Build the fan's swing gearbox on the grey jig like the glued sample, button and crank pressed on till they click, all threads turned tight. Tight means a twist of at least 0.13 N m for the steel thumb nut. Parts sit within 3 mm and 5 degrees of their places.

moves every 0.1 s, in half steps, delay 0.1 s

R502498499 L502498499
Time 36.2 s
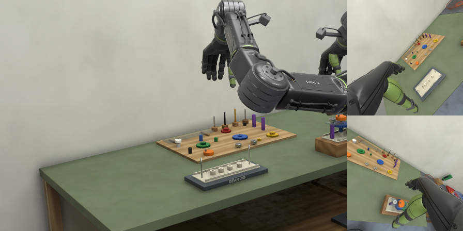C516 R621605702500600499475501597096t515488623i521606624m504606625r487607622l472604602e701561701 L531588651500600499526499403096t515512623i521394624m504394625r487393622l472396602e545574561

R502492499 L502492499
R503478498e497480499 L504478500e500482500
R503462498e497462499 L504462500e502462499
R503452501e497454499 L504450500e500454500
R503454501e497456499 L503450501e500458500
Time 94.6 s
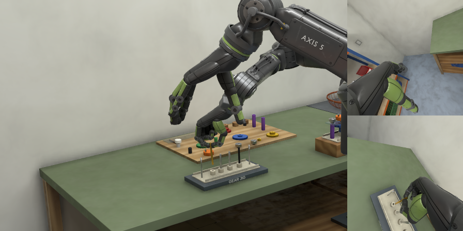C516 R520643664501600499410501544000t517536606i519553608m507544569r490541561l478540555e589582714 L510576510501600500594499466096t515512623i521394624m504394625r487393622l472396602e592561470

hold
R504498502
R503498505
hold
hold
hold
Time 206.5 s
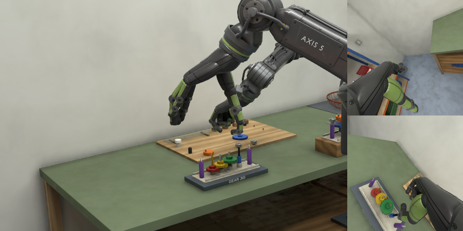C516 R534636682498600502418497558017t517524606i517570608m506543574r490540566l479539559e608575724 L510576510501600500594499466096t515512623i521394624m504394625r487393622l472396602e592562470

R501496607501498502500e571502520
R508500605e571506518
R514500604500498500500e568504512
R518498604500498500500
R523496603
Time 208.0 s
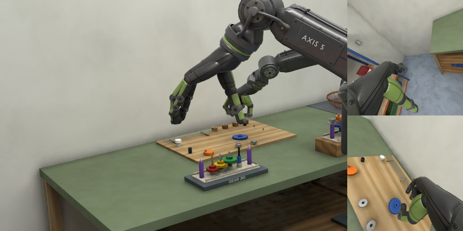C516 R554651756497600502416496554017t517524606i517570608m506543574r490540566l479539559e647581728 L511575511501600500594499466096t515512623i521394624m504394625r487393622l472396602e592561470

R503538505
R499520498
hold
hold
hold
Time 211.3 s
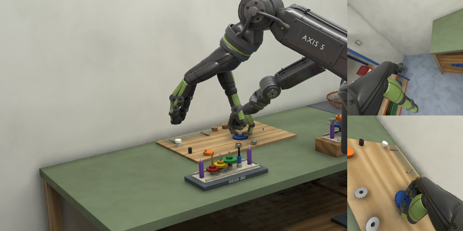C516 R554666757496600502416496554005t518532606i518560608m506543573r490540565l479539559e642583729 L511576511501600500594499466096t515512623i521394624m504394625r487393622l472396602e592561470

Rt500504499i501494498m500500497l500500497
R500496500t500504498i501493497m500500497r500500497
R500492500i501492496m500500497r500500497l501501498
R500478500t500506497i502491496m500500497r500500497l501501498
R501462497
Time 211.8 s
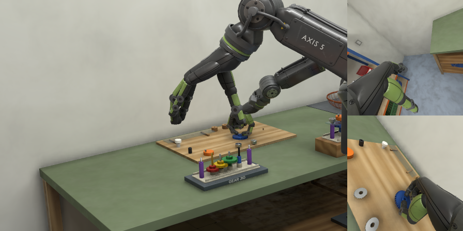C516 R554664757497600502416496554004t518532607i518560609m507543569r490540561l479540555e643583729 L511576511501600500594499466096t515512623i521394624m504394625r487393622l472396602e592561470

R499440494m500500497r500500497l500500498
R493422485
R487410471m500500497r500501497l500500498
R479406454
R474412438m500501498l500501498
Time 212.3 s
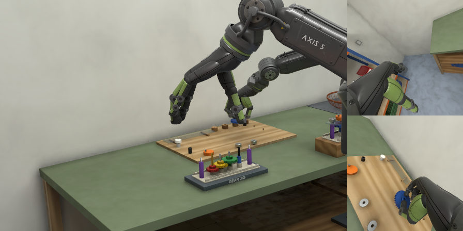C516 R551643751496600502416496554004t518532607i519559609m507544565r490541558l479540553e647580728 L511575511501600500594499466096t515512623i521394624m504394625r487393622l472396602e592561470

R471420429499498498500
R469434418m500501498r499501499e475482501
R470446411e466478502
R473458402
R477468397500498500500i501492495r500502499l500501499
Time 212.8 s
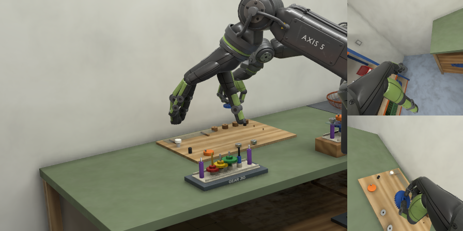C516 R543627729497600502416496553005t518532607i519559609m507545563r490542556l478541551e641575729 L511576511501600500594499466096t515512623i521394624m504394625r487393622l472396602e592561470

R483482394
R486492392499498498500
R492498390499498498500
R499498391e440484494
R507500391498498501500e437478489
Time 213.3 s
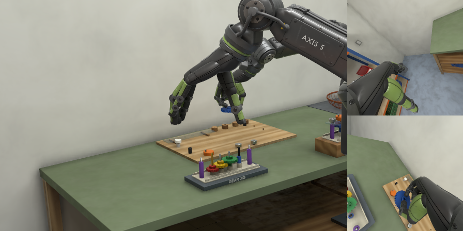C516 R540624699497600502415497552005t518532607i518559609m507545563r490543556l478542550e626572728 L510576511501600500594499466096t515512623i521394624m504394625r487393622l472396602e592561470

R512502392e433486486
R517512404499498498500e436494487
R517524424499498498500
R513534455
R506534482
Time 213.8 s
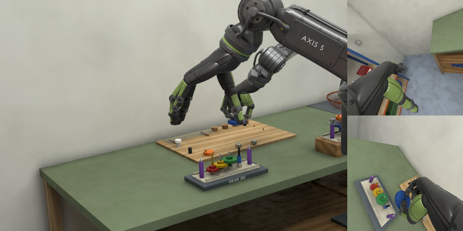C516 R543629676497600502414497551005t518532607i518559609m507545563r490543556l478542550e611571725 L510576510501600500594499466096t515512623i521394624m504394625r487393622l472396602e592561470

R503522498
hold
hold
hold
R501510502
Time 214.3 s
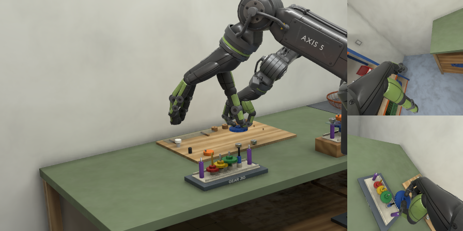C516 R543632676498600501414497551005t518532607i518559609m507545563r490543556l478542550e610573725 L510576511501600500594499466096t515512623i521394624m504394625r487393622l472396602e592561470

R501522502
R501530502
R501530502
R503530501
R502530499e491508496
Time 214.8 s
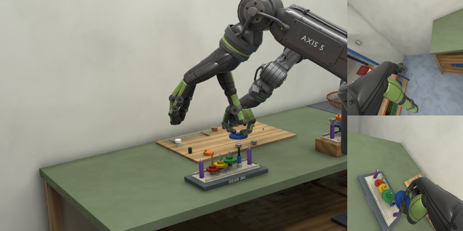C516 R543640676498600501414497551005t518532607i518559609m507545563r490543556l478542550e609577725 L510576510501600500594499466096t515512623i521394624m504394625r487393622l472396602e592561470

R500530500
R501528502
R504524502
R501518502
hold
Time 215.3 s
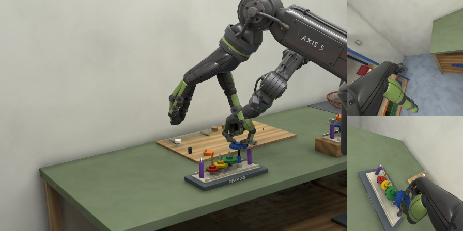C516 R543647676498600501414497551005t518532607i518559609m507545563r490543556l478542550e608580724 L510576510501600500594499466096t515512623i521394624m504394625r487393622l472396602e592561470

hold
R503498501
hold
hold
hold
hold
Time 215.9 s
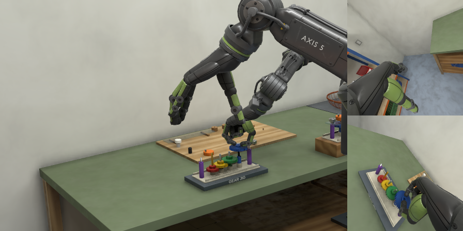C516 R543647676498600501414497551005t518532607i518559609m507545563r490543556l478542550e607580724 L510576510501600500594499466096t515512623i521394624m504394625r487393622l472396602e592561470

R504498502
hold
hold
hold
R502512503500502500500
R504524502
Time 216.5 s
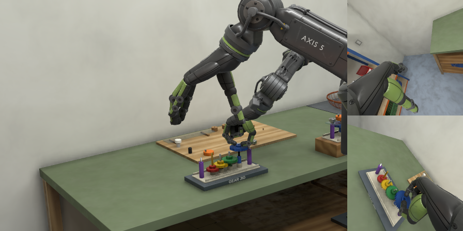C516 R543647676498600501414497551005t518532607i518559609m507545563r490543556l478542550e608580724 L510576510501600500594499466096t515512623i521394624m504394625r487393622l472396602e592561470

R504524502
R503518501
R501514502
R501510502
hold
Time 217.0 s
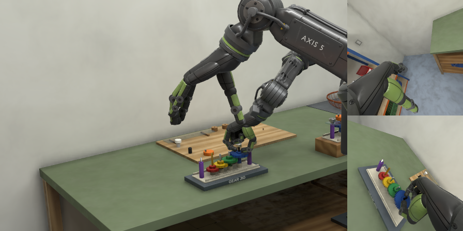C516 R543653676498600501414497552004t518532607i518559608m507545563r490543556l478542550e607583724 L510576510501600500594499466096t515512623i521394624m504394625r487393622l472396602e592561470

hold
hold
Rt499504498i501494497
Rt500501499i501498499
Rt500499500i500501500
Rt500496501i499503500
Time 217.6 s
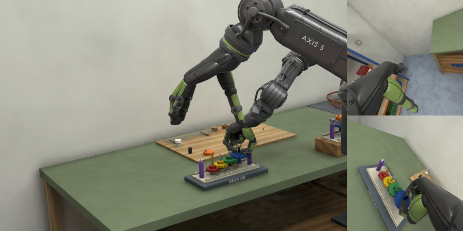C516 R543653676498600501414497552004t518532607i519559609m507545563r490543556l478542550e607583724 L510576510501600500594499466096t515512623i521394624m504394625r487393622l472396602e592561470

Rt500494501i499506500
Rt500493501i499509500m500499505r500498504l500498503
Rt499496499i499507499m500498507
Rm500499509r500498507l501498506
Rt499500499m500500506r500500504l501499503
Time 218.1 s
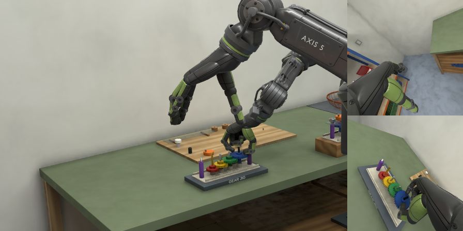C516 R543653676498600502414497552015t517525607i517568608m507543569r490541560l478540554e607583724 L510576510501600500594499466096t515512623i521394624m504394625r487393622l472396602e592561470

Rm500501505r500500503l501498503
Rr500500502l501499503
Rr500500502
R503494501r500500502
R503476501r500500502l500500501
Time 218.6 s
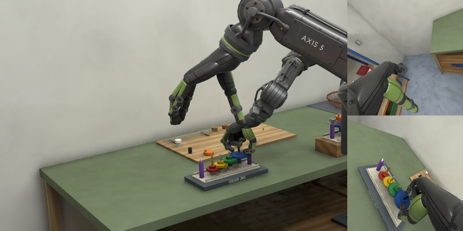C516 R543653676498600502414497551016t517525607i517569608m507544574r490541564l479539558e607583724 L510576510501600500594499466096t515512623i521394624m504394625r487393622l472396602e592561470

R501454502
R501428502r500499501e508458502
R497414507500502500500
R470432532500506500500
R441460557500510500500
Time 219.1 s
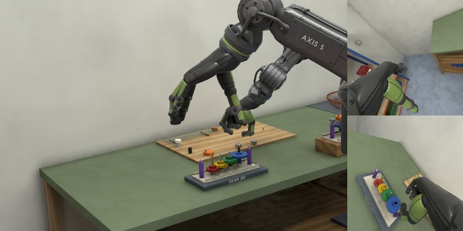C516 R540636679498600502415497553016t517525607i517569608m507544574r490540566l479538559e609575725 L511576510501600500594499466096t515512623i521394624m504394625r487393622l472396602e592561470

R426480575501512502500
R424494583501512502500e491492496
R429500587501512502500
R434502589501512502500
R439512588502512503500
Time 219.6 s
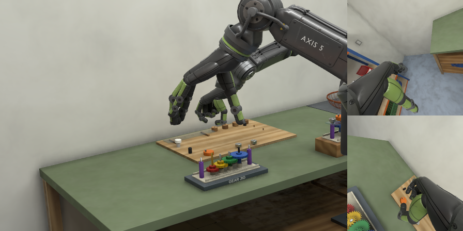C516 R519635703497600502423496563016t517525607i517569608m507544574r490540566l479538559e606574723 L510576510501600500594499466096t515512623i521394624m504394625r487393622l472396602e592562470

R445528587502512503500
R453548585501510502500e479520492
R460562578501510502500e472526489
R471572560501508502500e474530488
R482576539501504502500
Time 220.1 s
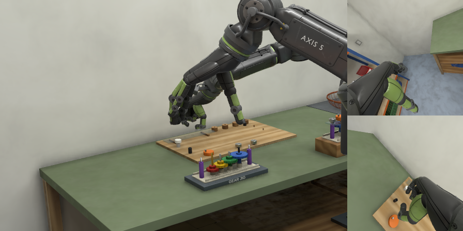C516 R507650722497600503428496569016t517525607i517569608m507544574r490540566l479538559e599580721 L510576511501600500594499466096t515512623i521394624m504394625r487393622l472396602e592562470

R494564520501502502500
R501546506
R502524499
hold
R503500501
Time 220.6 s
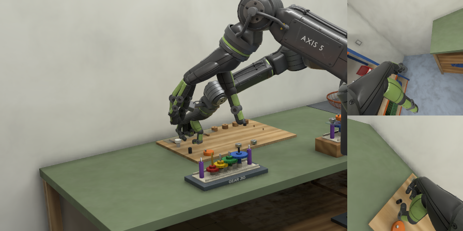C516 R507659724497600504429495570016t517525607i517569608m507544574r490540566l479538559e597585719 L510576510501600500594499466096t515512623i521394624m504394625r487393622l472396602e592562470

hold
R503500501
R503508501
R504520500
R503526501
R503526501
R503522501
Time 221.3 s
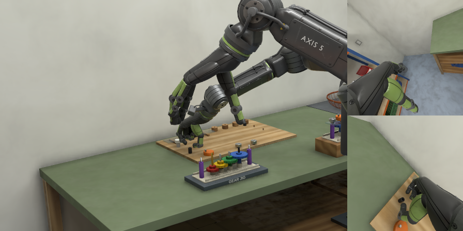C516 R507663724497600504429495570016t517525607i517569608m507544574r490540566l479538559e596588719 L510576511501600500594499466096t515512623i521394624m504394625r487393622l472396602e592562470

R503514501
R502506499
hold
hold
hold
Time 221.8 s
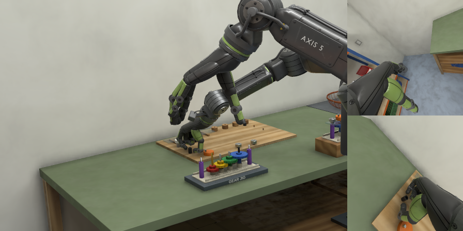C516 R507666724497600504429495570016t517525607i517569608m507544574r490540566l479538559e596589718 L510576511501600500594499466096t515512623i521394624m504394625r487393622l472396602e592562470

Rt501505500i501495500
hold
hold
Rt500502500i500495500
Ri500495500
Rt499497500i500495500
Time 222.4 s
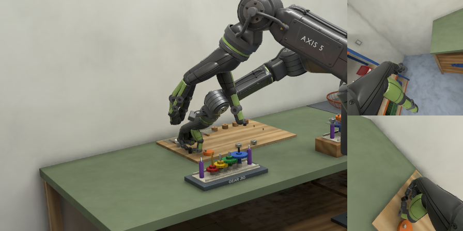C516 R507666724497600504429495570007t518530607i518561608m507544574r490540566l479538559e596589718 L510576511501600500594499466096t515512623i521394624m504394625r487393622l472396602e592562470

Ri501495500
Ri501495500
Ri501495500
Rt500499500i500495500
Rt500501500i500497500
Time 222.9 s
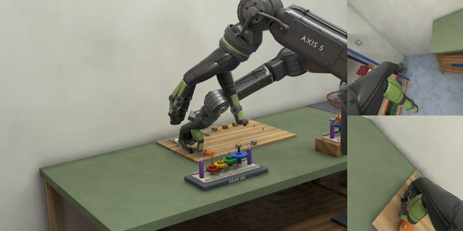C516 R507666724497600504429495570007t517527607i519554608m507544574r490540566l479538559e596589718 L510576511501600500594499466096t515512623i521394624m504394625r487393622l472396602e592562470

Rt500504499i500498499m500500499r500500499l500501500
Rt500505500i500498500m499500500r500500501
Rt500501500i500499500
Rt501501499i501496498m500500499r500500499l500500499
Rm500500497r500500497l500500497
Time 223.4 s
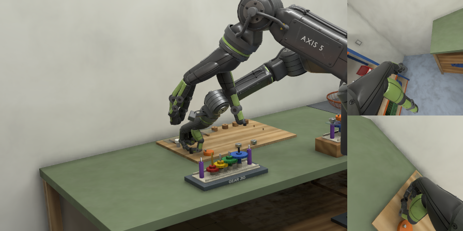C516 R507666724497600504429495570004t517529607i519553609m506544574r490540566l479539559e596589718 L510576511501600500594499466096t515512623i521394624m504394625r487393622l472396602e592562470

R501490502t501503499i501495497
R501476502t500503499m500500497r500500497
R503454498m500500497r500500497l501501498e509474506
R508432490500498500500m500500497l501501498e513462511
R509416476500496500500e519458512
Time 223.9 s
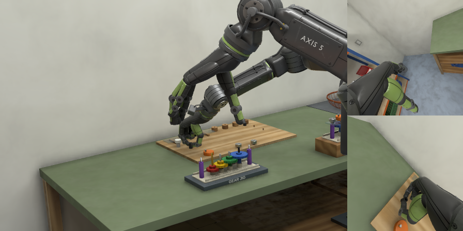C516 R507655722496600504428495569003t518530607i519553608m506544568r490540561l479540555e598584720 L510576511501600500594499466096t515512623i521394624m504394625r487393622l472396602e592562470

R515410458500494500500m500500497r500501498l500501499e517460509
R518412440500492500500e513460506
R520428425500488500500e509466504
R524446413499486498500e499476498
R526460405499486498500e492480495
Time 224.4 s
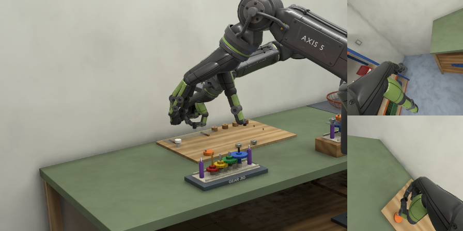C516 R511637705496600503422495563003t518530607i519553608m506544566r490541560l479541554e601575721 L510576511501600500594499466096t515512623i521394624m504394625r487393622l472396602e592561470

R528478399499484498500e486488492
R526490396498484501500e479494489
R527496395498484501500e472498484
R527498395499484498500e464498480
R527508402499484498500e463498478
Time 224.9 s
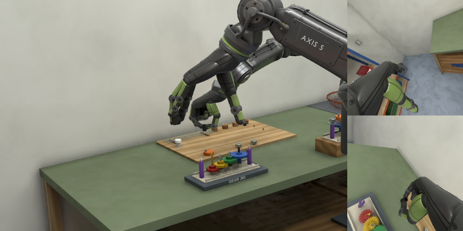C516 R518634677496600502414495551003t518530607i519553608m506544566r490541560l479541554e595573718 L510576510501600500594499466096t515512623i521394624m504394625r487393622l472396602e592561470

R525520415500486500500
R519528439500492500500
R510534470497496499500
R503528493
hold
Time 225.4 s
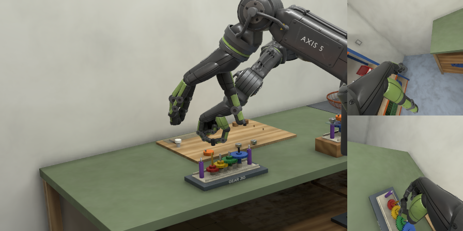C516 R522641663496600501411496545003t518530607i519553608m506544566r490541560l479541554e589576714 L510576511501600500594499466096t515512623i521394624m504394625r487393622l472396602e592562470

hold
R503498501
hold
R499506503t499501498r499501499
R496518505496500500500
